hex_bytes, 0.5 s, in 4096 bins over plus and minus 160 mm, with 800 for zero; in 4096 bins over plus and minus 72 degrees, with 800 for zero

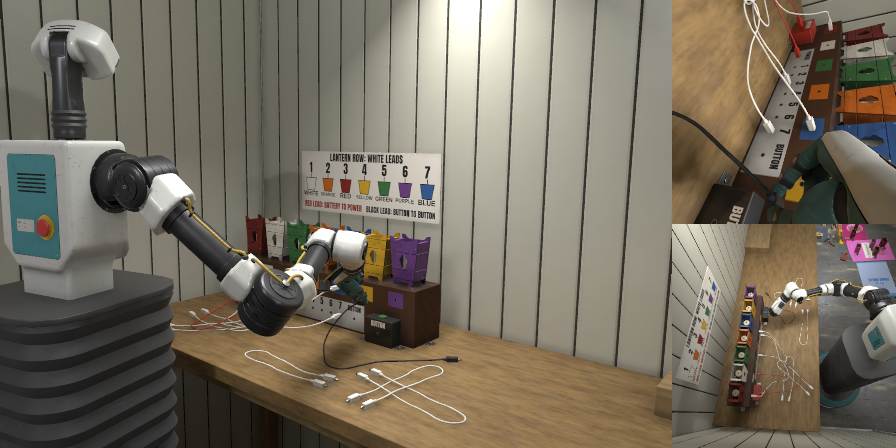R 65 408 1476, 52 77 36, -58 2 81, 0, tips 14 36 124, 19 57 126, 7 45 63, -10 42 56, -22 42 51. Base. Camera 530, 0 14 99, 100 0 0

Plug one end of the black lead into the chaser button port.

A7EB80A2E7347EC724FFF7FE7E780C7F6836815800800800800800800800800800800800800
